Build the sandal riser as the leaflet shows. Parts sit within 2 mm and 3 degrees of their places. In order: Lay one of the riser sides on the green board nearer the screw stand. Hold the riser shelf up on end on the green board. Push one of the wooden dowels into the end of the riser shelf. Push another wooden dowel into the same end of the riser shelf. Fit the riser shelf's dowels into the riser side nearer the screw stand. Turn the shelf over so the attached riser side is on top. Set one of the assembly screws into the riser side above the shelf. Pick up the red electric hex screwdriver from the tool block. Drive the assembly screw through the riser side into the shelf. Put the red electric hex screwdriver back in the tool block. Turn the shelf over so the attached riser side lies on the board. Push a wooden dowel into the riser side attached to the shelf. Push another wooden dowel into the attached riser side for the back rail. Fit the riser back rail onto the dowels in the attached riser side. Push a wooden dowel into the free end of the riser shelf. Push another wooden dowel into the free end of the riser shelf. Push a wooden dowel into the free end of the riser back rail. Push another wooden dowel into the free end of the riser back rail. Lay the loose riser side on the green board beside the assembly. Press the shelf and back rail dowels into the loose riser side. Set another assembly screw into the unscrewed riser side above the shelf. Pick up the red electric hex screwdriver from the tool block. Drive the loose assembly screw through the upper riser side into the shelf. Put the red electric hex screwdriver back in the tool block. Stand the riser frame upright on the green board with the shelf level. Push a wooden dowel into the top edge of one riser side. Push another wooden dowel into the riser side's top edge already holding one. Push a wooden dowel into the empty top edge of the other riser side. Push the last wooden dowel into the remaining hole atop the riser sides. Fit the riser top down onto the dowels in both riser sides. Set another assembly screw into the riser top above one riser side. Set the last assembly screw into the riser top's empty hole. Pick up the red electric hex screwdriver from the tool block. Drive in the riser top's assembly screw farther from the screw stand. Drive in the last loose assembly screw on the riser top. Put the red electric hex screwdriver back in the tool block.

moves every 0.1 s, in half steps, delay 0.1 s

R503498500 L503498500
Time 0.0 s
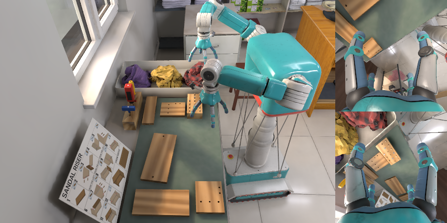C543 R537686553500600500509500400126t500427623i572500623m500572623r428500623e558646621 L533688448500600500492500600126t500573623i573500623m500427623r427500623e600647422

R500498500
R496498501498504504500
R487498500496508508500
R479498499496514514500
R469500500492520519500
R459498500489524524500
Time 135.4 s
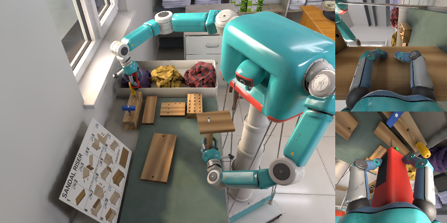C543 R448696528521596517508481598036t500467622i538500622m500516622r489500623e489639570 L533739453492498600570571507019t500519621i520500622m500486622r487500622e592696378

R579424420e490450482 Li458498462m501541453r538498465
R580426421500500497500e490442472 Li458498462m501541453r538498465e499498506
R582426420e490442462 Li458498462m501541453r538498465
R582428420500502497500e491446458 Li458498462m501541453r538498465
R582428420t500534482i452501472m500459462r540501457e492448449 Li458498462m501541453r538498466
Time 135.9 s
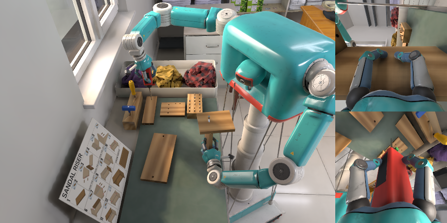C543 R470678507522596518507480598036t500467622i538500622m500516622r489500623e487626564 L533739453492498600570571507019t500519621i520500622m500486622r487500622e592697378

R583428422e493456444 Li458498462m501541453r538498465
R586432422500500497500e493466438 Li458498462m501541453r538498466
R588432421e496468431 Li458498462m501541453r538498465
R586434419499500498500e499468423 Li458498462m501541453r538498465
R588438421e505464421 Li458498462m501541453r538498466
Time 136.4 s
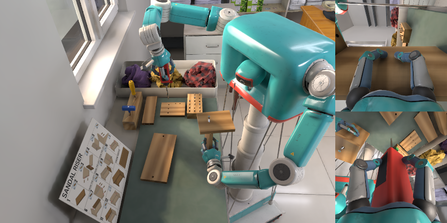C543 R493660486524595518508480598036t500467622i538500622m500516622r489500623e485615548 L533739453492498600570571507019t500519621i520500622m500486622r487500622e592697378

R590442421 Li458498462m501541453r538498466
R593444421498500501500 Li458498462m501541453r538498466
R595454420497500503500 Li458498462m501541453r538498466
R596468419497500503500 Li458498462m501541453r538498466
R587488426497500505500 Li458498462m501541453r538498466
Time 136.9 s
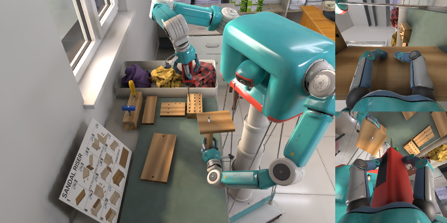C543 R517646464523596517508480598036t500467622i538500622m500516622r489500623e488606525 L533739453492498600570571507019t500519621i520500622m500486622r487500622e592697378

R572508439497500505500 Li458498462m501541453r538498466
R545520460498500504500 Li458498462m501541453r538498466
R522520482 Li458498462m501541453r538498466
R506512495498500501500 Li458498462m501541453r538498466
Li458498462m501541453r538498466
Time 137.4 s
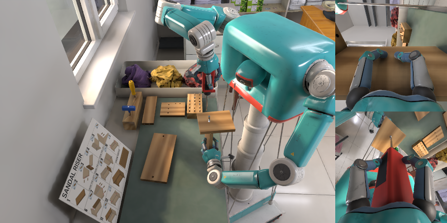C543 R533648450519597516508482598036t500467622i538500622m500516622r489500623e495604508 L533739453492498600570571507019t500519621i520500622m500486622r487500622e592697378

Ri452501472r540501456 Li458498462m501541453r538498466
Li458498462m501541453r538498466
Li458498462m501541453r538498466
R501498502i452501472r540501456 Li458498462m501541453r538498466
R505498503i452501472r540501456 Li458498462m501541453r538498466
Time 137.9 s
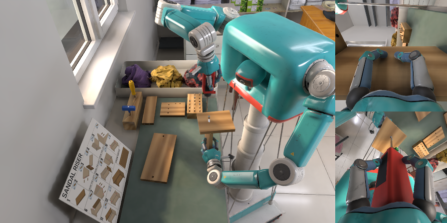C543 R533649450519597516508482598036t500467622i538500622m500516622r489500623e494604508 L533739453492498600570571507019t500519621i520500622m500486622r487500622e592697378

R511500507i452501472r540501456 Li458498462m501541453r538498466
R515502509501498502500i452501472r540501456 Li458498462m501541453r538498466
R515504509i452501472r540501456 Li458498462m501541453r538498466
R512502505503500500500i452501472r540501456 Li458498462m501541453r538498466
R505500503i452501472r540501456 Li458498462m501541453r538498466
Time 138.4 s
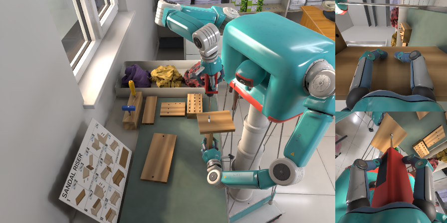C543 R536650452518597517507482598036t500467622i538500622m500516622r489500623e495604508 L533739453492498600570571507019t500519621i520500622m500486622r487500622e592697378

Ri452501472r540501456 Lt500472482i458498462m501541453r538498466
R501496502i452501472r540501456 Li458498462m501541453r538498466
Ri452501472r540501456 Li458498462m501541453r538498466
Ri452502472r540501456 Li458498462m501541453r537498466
R500500500i452502472r540501456 Li458498462m501541453r537498466
R500504500i452502472r540501456 Li458498462m501541453r537498466
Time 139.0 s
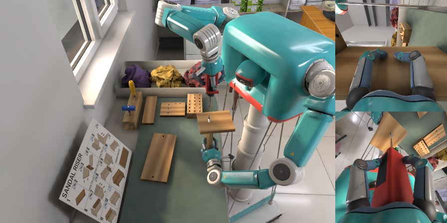C543 R537651452519597518508481598036t500467622i538500622m500516622r489500623e495604507 L533739453492498600570571507019t500519621i520500622m500486622r487500622e592697378

R498512501i452502472r540501456 Li458498462m501541452r537498466
R498520501i452502472m500460463r540501456 Li458498462m501541452r537498466
R500522500i452502472r540501456 Li458498462m501541452r537498466
R501520502i452502472r540501456 Li458498462m501541452r537498466
R503516503i452502472r540501456 Li458498462m501541452r537498466
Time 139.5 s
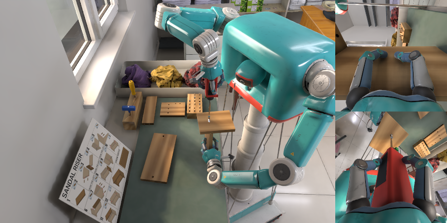C543 R537656452519597517508481598036t500467622i538500622m500516622r489500623e494607507 L533739453492498600570571507019t500519621i520500622m500486622r487500622e592697378

R503514503i452502472r540501456 Li458498462m501541452r537498466
R501512502i452502472r540501456 Li458498462m501541452r537498466
R500512500i452502472r540501456 Li458498462m501541452r537498466
R501512502i452502472r540501456 Li458498462m501541452r537498466
R501512502i452502472r540501456 Li458498462m501541452r537498466
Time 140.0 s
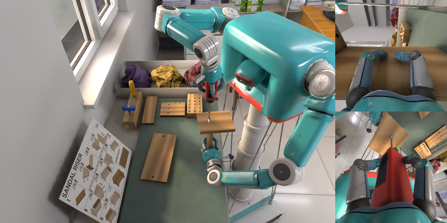C543 R537660452519597517508481598036t500467622i538500622m500516622r489500623e493609507 L533739453492498600570571507019t500519621i520500622m500486622r487500622e592697378

R498514501i452502472r540501456 Li458498462m501541452r537498466
Ri452502472r540501456 Li458498462m501541452r537498466
R498514501i452502472r540501456 Li458498462m501541452r537498466
Ri452502472r540501456 Li458498462m501541452r537498466
Ri452502472r540501456 Li458498462m501541452r537498466
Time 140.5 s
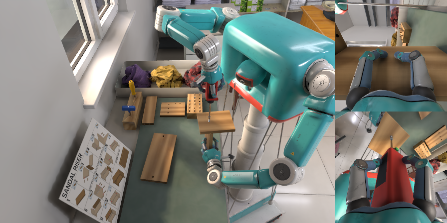C543 R537660452518597517507481598036t500467622i538500622m500517622r489500623e493609507 L533739453492498600570571507019t500519621i520500622m500486622r487500622e592697378

Ri452502472r540501456 Li458498462m501541452r537498466
R497512500500502500500i452502472r540501455 Li458498462m501541452r537498466
Ri452502472r540501455 Li458498462m501541452r537498466
Ri452502472r540501456 Li458498462m501541452r537498466
Ri452502472r540501456 Li458498462m501541452r537498466
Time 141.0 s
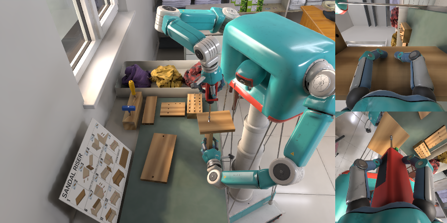C543 R537661452518597518507480598036t500467622i538500622m500517622r489500622e493610507 L533739453492498600570571507019t500519621i520500622m500486622r487500622e592697378

Ri452502472r540502456 Li458498462m501541452r537498466
Ri452502472r540502456 Li458498462m501541452r537498466
Ri452502472r540502456 Li458498462m501541452r537498466
Ri452502471r540502455 Li458498462m501541452r537498466
Ri452502471r540502455 Li458498462m501541452r537498466
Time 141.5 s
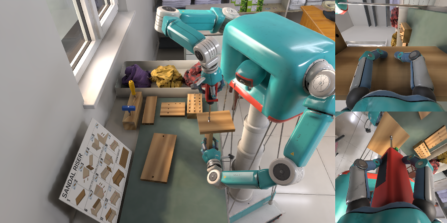C543 R537662452518597518507480598036t500467622i538500622m500517622r489500623e493610507 L533739453492498600570571507019t500519621i520500622m500486622r487500622e592697378

Ri452502471r540502455 Li458498462m501541452r537498466
Ri452502471r540502455 Li458498462m501541452r537498466
Ri452503471r540502455 Li458498462m501541452r537498466
Ri452503471r540502455 Li458498462m501541452r537498466
Ri452503471r540502455 Li458498462m501541452r537498466
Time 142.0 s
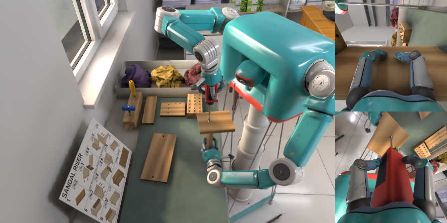C543 R537662452518597518506480598036t500467622i538500622m500517622r489500623e493610507 L533739453492498600570571507019t500519621i520500622m500486622r487500622e592697378

Ri452503471r540502455 Li458498462m501541452r537498466
Ri452503471r540502455 Li458498462m501541452r537498466
Ri452503471r540502455 Li458498462m501541452r537498466
Ri452503471r540502455 Li458498462m501541452r537498466
Ri452503471r540502455 Li458498462m501541452r537498466
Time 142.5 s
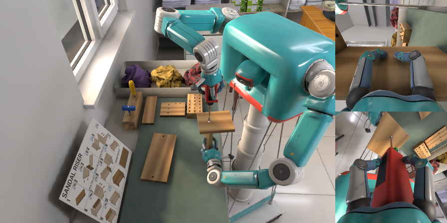C543 R537663452518597518506480598036t500467622i538500622m500517622r489500623e493611507 L533739453492498600570571507019t500518621i520500622m500486622r487500622e591697378

Ri452503471r540502455 Li458498462m501541452r537498466
Ri452503471r540502455 Li458498462m501541452r537498466
Ri452503471r540502455 Li458498462m501541452r537498466
Ri452503471r540502455 Li458498462m501541452r537498466
R501494502i452503471r540502455 Li458498462m501541452r537498466
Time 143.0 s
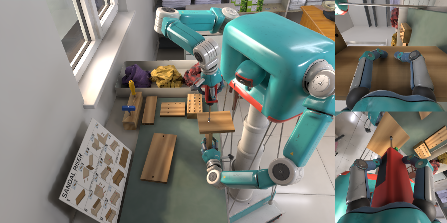C543 R537663452519597518506480598036t500467622i538500622m500517622r489500623e493611507 L533739453493497600570571507019t500518621i520500622m500486622r487500622e591697378

R501498502i452503471r540502455 Li458498462m501541452r537498466
R500500500i452503471r540502455 Lt501473482i458498462m501541452r537498466
R500502500i452503471r540502455 Li458498462m501541452r537498466
Ri452503472r540502455 Li458498462m501541452r537498466
Ri452503472r540502455 Li458498463m501541452r537498467
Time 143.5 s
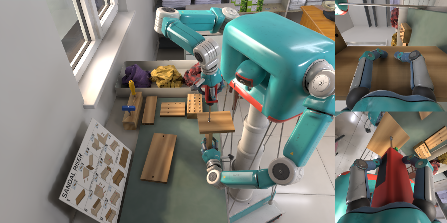C543 R537663452518597518506481598036t500467622i538500622m500517622r489500622e493611507 L533739453493498600570571507019t500518621i520500622m500486622r487500622e591697378

R500504500i452503472r540502455 Li458498463m501541452r537498467
Ri452503472r540502455 Li458498463m501541452r537498467
Rt500533483i452503472r540502455 Li458498462m501541452r537498466
R501506502i452503472r540502455 Li458498462m501541452r537498466
Ri452503472r540502455 Li458498462m501541452r537498466
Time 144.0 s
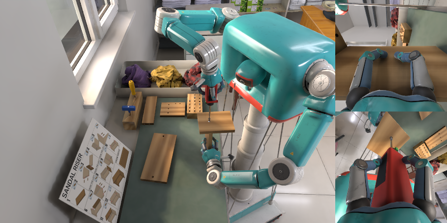C543 R537663452518597518506481598036t500467622i538500622m500517622r489500622e493611507 L533739453493498600570571507019t500518621i520500622m500486622r487500622e591697378

R500508500i452503472r540502455 Li458498463m501541452r537498467
Ri452503472r540502455 Li458498463m501541452r537498467
R498510501i452503472m500459462r540502455 Li458498463m501541452r537498467
Ri452503472r540502455 Li458498462m501541452r537498466
Ri452503472r540502455 Li458498462m501541451r537498466
